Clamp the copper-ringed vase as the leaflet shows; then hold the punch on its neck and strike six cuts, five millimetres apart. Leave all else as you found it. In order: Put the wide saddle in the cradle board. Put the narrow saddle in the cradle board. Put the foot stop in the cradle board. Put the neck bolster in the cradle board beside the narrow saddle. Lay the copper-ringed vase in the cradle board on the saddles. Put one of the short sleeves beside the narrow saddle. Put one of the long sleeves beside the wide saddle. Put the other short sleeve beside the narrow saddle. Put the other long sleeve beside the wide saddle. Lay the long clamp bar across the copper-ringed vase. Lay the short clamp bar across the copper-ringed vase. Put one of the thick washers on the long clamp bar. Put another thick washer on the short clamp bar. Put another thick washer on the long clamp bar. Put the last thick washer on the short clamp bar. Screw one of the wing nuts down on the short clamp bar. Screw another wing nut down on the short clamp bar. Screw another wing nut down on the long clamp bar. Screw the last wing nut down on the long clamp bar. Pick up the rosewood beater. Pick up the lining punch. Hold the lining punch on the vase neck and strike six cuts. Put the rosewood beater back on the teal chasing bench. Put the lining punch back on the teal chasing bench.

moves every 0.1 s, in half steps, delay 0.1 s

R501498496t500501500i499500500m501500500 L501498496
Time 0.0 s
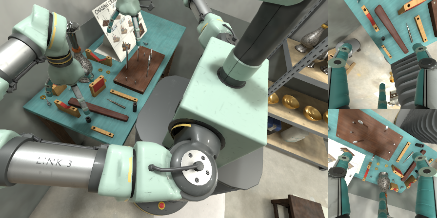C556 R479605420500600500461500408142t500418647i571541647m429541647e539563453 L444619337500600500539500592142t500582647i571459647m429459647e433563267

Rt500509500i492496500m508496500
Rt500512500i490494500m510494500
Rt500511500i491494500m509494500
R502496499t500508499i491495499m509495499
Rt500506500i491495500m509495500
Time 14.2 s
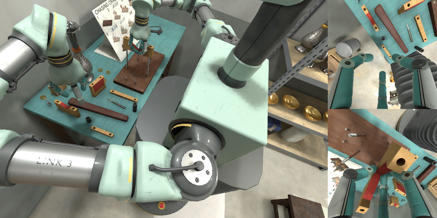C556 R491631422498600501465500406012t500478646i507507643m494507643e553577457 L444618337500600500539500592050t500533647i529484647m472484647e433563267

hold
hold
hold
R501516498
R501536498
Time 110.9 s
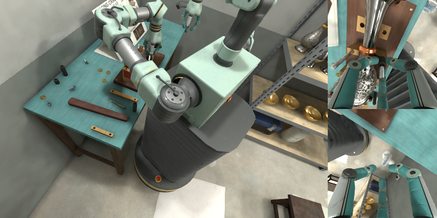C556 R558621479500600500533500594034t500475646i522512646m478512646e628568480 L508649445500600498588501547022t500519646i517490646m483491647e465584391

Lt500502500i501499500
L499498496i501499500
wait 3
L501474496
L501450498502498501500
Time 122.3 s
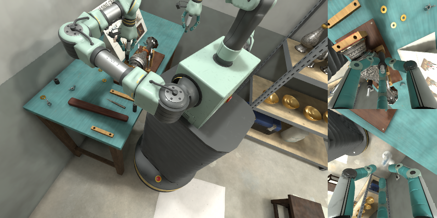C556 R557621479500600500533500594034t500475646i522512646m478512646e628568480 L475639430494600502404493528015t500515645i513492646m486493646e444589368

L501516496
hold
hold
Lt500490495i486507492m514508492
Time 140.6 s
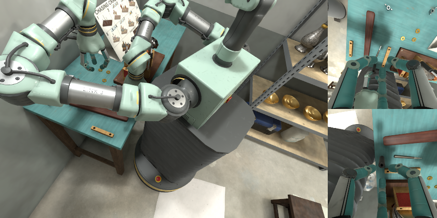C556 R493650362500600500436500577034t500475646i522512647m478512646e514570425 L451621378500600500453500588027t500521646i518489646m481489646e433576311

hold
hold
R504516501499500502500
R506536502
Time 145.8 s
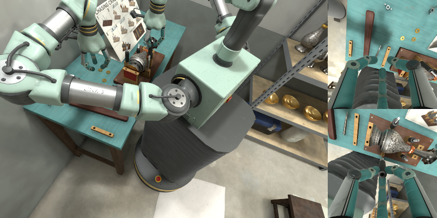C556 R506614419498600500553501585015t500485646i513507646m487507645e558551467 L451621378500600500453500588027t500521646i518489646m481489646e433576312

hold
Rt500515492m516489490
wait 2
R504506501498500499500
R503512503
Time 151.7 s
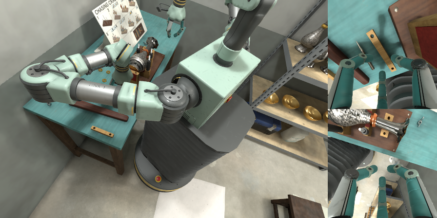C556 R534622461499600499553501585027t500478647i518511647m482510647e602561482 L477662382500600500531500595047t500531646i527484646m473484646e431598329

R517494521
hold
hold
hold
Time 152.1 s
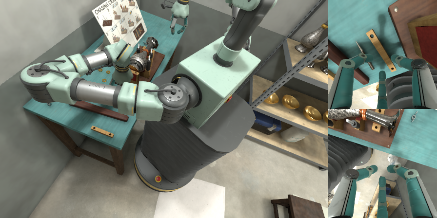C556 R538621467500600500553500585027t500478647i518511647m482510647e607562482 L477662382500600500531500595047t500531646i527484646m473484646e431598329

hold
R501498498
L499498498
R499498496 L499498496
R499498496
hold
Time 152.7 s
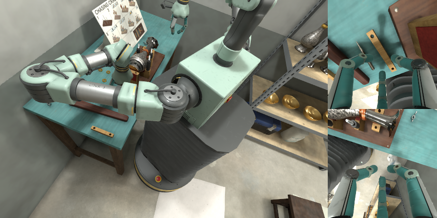C556 R538621467500600500553500585027t500478647i518511647m482510647e607562482 L476662382500600500531500595047t500531646i527484646m473484646e431598328

hold
hold
L501518498
L501536498
L501554496
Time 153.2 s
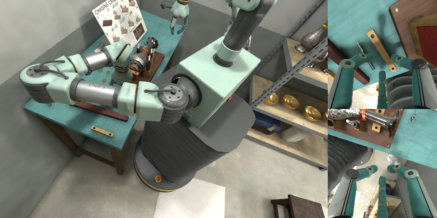C556 R538621467500600500553500585027t500478647i518511647m482510647e607562482 L476663381500600500531500595047t500531646i527484646m473484646e431598328

L501554496
L501546496
L502534499
L502520499
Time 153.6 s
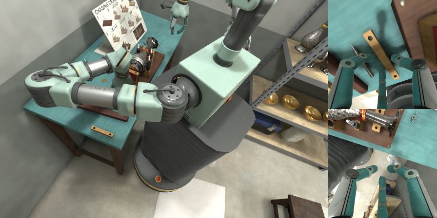C556 R538621467500600500553500585027t500478647i518511647m482510647e607562482 L476672381500600500531500595047t500531646i527484646m473484646e431604328

L502508499
hold
hold
Lt500493500i493504500m507504500
Lt500489500i490506500m510506500
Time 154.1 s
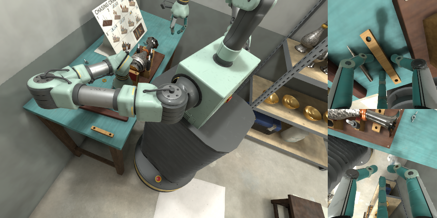C556 R538621467500600500553500585027t500478647i518511647m482510647e607562482 L476674381500600500531500595047t500531646i527484646m473484646e431606328

Lt500489500i490506500m510506500
Lt500490500i490506500m509506500
Lt500495498i493504497m507504497
Lt500487493i485510490m516510490
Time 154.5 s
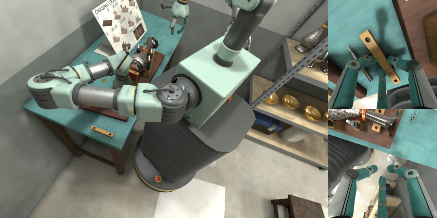C556 R538621467500600500553500585027t500478647i518511647m482510647e607562482 L476674381500600500531500595027t500522647i518489647m482489647e431606328

Lt500478487i477516482m523516482
Lt500477487i482515486m518515486
Lt500474486i488516490m512516490
Lt500477488i485515488m515515488
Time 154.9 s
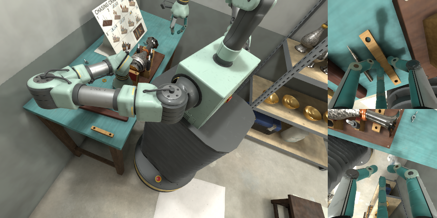C556 R538621467500600500553500585027t500478647i518511647m482510647e607562482 L476674381500600500531500595013t500521646i506490641m494490641e431606328

hold
hold
L501476498
L501450498
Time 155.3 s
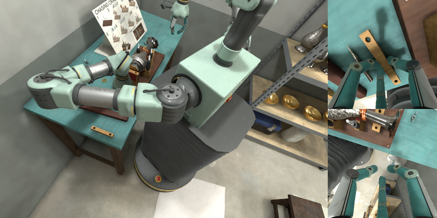C556 R538621467500600500553500585027t500478647i518511647m482510647e607562482 L476674381500600500531500595013t500521646i506491641m494491642e431606328

L501414498
L502392501
L504376507502502499500
L509374521
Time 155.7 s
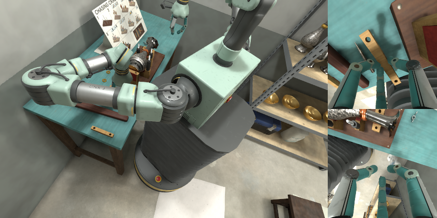C556 R538621467500600500553500585027t500478647i518511647m482510647e607562482 L476663381500600500531500595013t500521646i506491641m494491641e431599328

L519386551502502499500
L528402578502502499500
L535420601502502499500
L536428609504502499500
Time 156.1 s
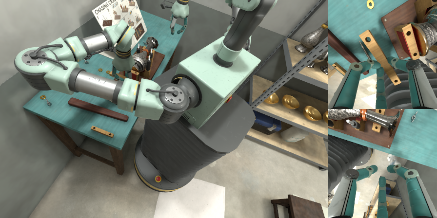C556 R538621466500600500553500585027t500478647i518511647m482510647e607562482 L478644388501600502532498595013t500521646i506491641m495491642e432587335

L537432614504502499500
L538434612504502499500
L537436608504502499500
L535442601504502499500
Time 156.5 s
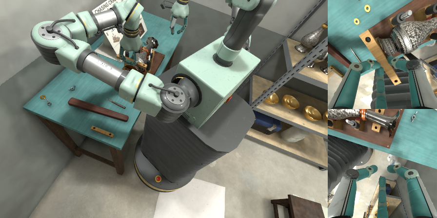C556 R538621467500600500553500585027t500478647i518511647m482510647e607562482 L485632407501600504533496594013t500521646i506491642m495491642e438579352

L526464578
L519490551
L508504523
hold
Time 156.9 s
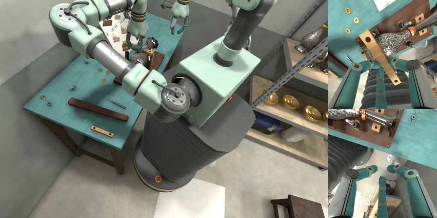C556 R538621467500600500553500585027t500478647i518511647m482510647e607562482 L490626422502600505534495594013t500521646i506491642m495491642e445574365

hold
hold
hold
L501504496502500499500
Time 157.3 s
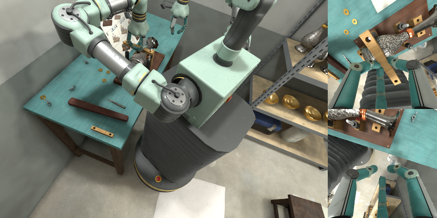C556 R538621467500600500553500585027t500478647i518511647m482510647e607562482 L490626424502600505534494594013t500521646i506491642m495491642e446574366

L501512496
L499516496
L499516496
L501516496
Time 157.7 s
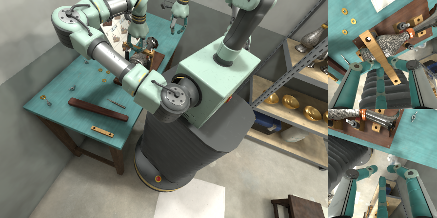C556 R538621467500600500553500585027t500478647i518511647m482510647e607562482 L490629423502600506534493594013t500521646i506491642m495491642e445576365

L501518496
L501514496
hold
hold
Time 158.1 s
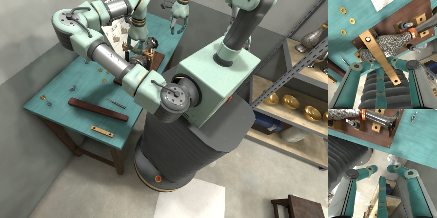C556 R538621467500600500553500585027t500478647i518511647m482510647e607562482 L490632423502600506534493594013t500521646i506491642m495491642e444578365

hold
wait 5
L501514496
L501528496
L499538496
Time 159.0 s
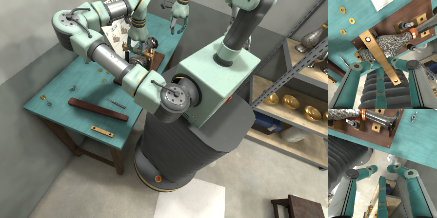C556 R538621467500600500553500585027t500478647i518511647m482510647e607562482 L490633423502600506534493594013t500521646i506491642m495491642e444578365

L499532498
L499522498m515516487
hold
L501502496m515515488
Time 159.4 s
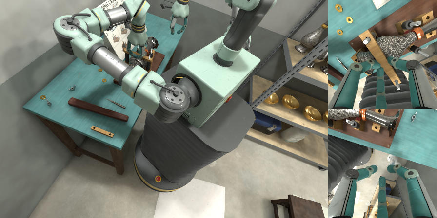C556 R538621467500600500553500585027t500478647i518511647m482510647e607562482 L490638423502600506534493594013t500521646i506491641m495491642e444582366

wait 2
Lt500482492i488511491m512511491
Lt500494498i496504498m504504498
Lt500501500i501500500m499500500
Lt500502500i502499500m498499500
Lt500503500i503499500m497499500
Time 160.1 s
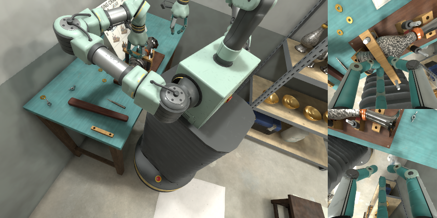C556 R538621467500600500553500585027t500478647i518511647m482510647e607562482 L490638423502600506534493594015t500522646i507490642m494490642e444582365

Lt500503500i503498500m497498500
Lt500507500i513496503m486496503
Lt500505500i514496504m486496504
Lt500502500m488498503
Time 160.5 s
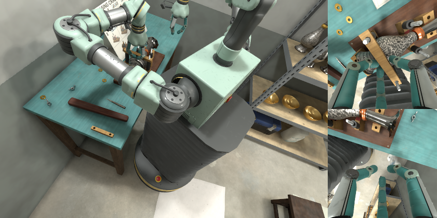C556 R538621467500600500553500585027t500478647i518511647m482510647e607562482 L490639423502600506534493594024t500527647i512488643m489488643e444583366

Li507499502m493499502
hold
hold
R515498506 L501476498m498500501
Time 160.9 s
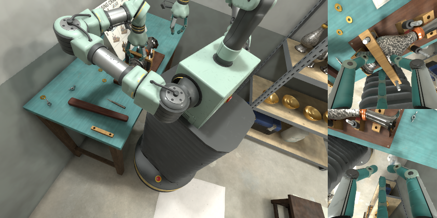C556 R538621467500600500553500585027t500478647i518511647m482510647e607562482 L490639423502600506534493594040t500529647i523486646m477486646e444583366

R531498517 L497456495i501500500
R552498531 L487444480m499500500
R566496539 L472450457
R575496545 L453480431498500499500
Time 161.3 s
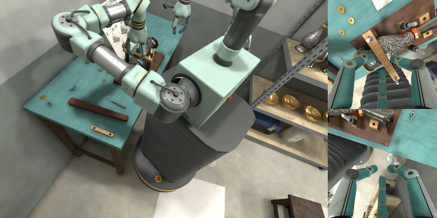C556 R542621469500600500553500585027t500478647i518511647m482510647e611563482 L489633423502600506534493594042t500529647i525486646m475486647e444579365

R573496545 L437508412
R562496538 L428532399496500499500
R548498528 L425540396496500499500e456538386
R529498516 L425540396496500499500
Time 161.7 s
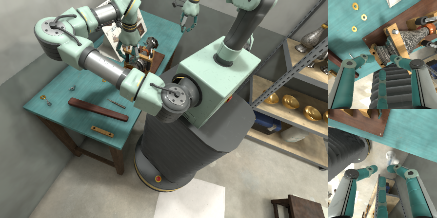C556 R554621477499600500553500585027t500478647i518511647m482510647e624567480 L480633410503600506534494594042t500529647i525486646m475486646e437579350

L427540397496500499500
L429538396496500499500
L434540391496500499500
L444540387496500499500
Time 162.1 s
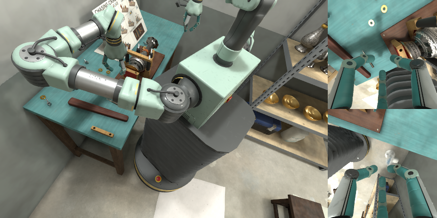C556 R558621480500600500553500585027t500478647i518511647m482510647e628569479 L468640393503600504534495594042t500529647i525486646m475486646e432585329

L456540382497500497500
L467540379
L477540378496500499500
L484540375496500499500
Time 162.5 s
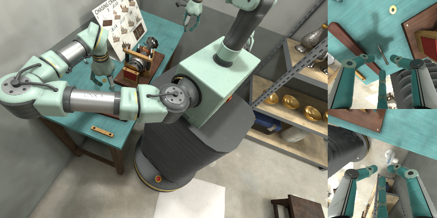C556 R558621479500600500553500585027t500478647i518511647m482510647e628568479 L459647374505600502534496594042t500529647i525486646m475486646e432589307

L491540375
L493540374496500499500
L495538374496500499500
L493536380496500499500
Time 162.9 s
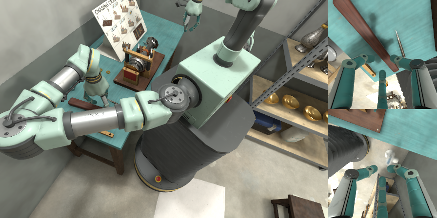C556 R558621479500600500553500585027t500478647i518511647m482510647e628568480 L456654353506600500534498594042t500529647i525486646m475486646e438593284

L495534389496500499500
L496528408
L497522429496500499500
L499512456
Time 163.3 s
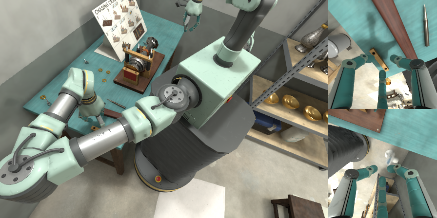C556 R558621479500600500553500585027t500478647i518511647m482510647e628568480 L455660334506600499534499594042t500529647i525486646m475486646e449596265

L499504479
hold
hold
hold
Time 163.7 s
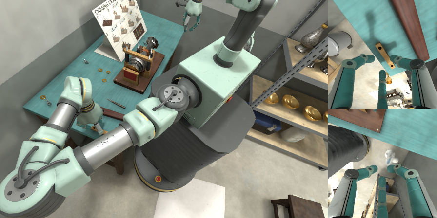C556 R558621479500600500553500585027t500478647i518511647m482510647e628568480 L455662328507600497534500594042t500529647i525486646m475486646e453596260

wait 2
R504496499 L502498501
L501498502
hold
L502498501
hold
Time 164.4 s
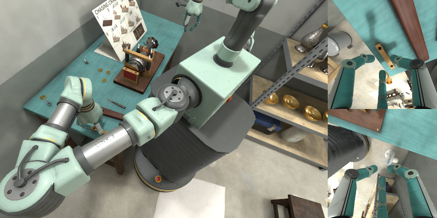C556 R558621479500600500553500585027t500478647i518511647m482510647e628568479 L455662329507600497534500594042t500529647i525486646m475486646e452596260

hold
L503518497502500501500
L504538495502498501500
L504554495
L503554497
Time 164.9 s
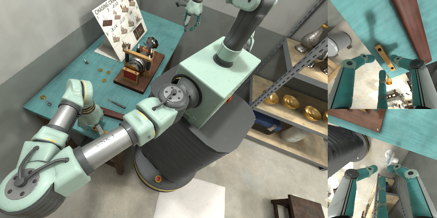C556 R558621479500600500553500585027t500478647i518511647m482510647e628568479 L455666328507600498533500594042t500529647i525486646m475486646e453597260

L502544499
L502534499
L502518501
hold
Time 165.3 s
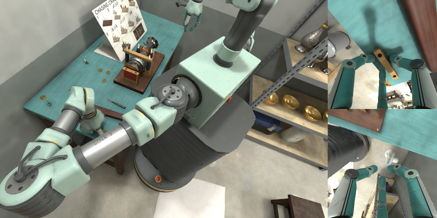C556 R558621479500600500553500585027t500478647i518511647m482510647e628568479 L455674328507600498533500595042t500529647i525486646m475486646e452598261

hold
L502498499
Lt500492500i494504500m507504500
Lt500488500i491506500m510506500
Lt500488500i491506500m510506500
Lt500495500i490505500m509505500
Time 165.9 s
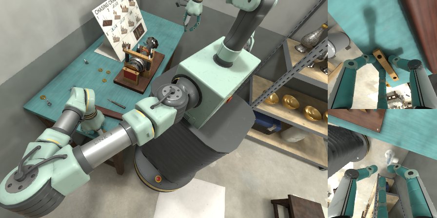C556 R558621479500600500553500585027t500478647i518511647m482510647e628568479 L455675328507600498533500594030t500522647i521488646m480488647e452598261

Lt500501500i496502500m500500499
Lt500501499i495503500m498500499
Lt500492497i496504497m507505497
Lt500482492i485510490m519511490
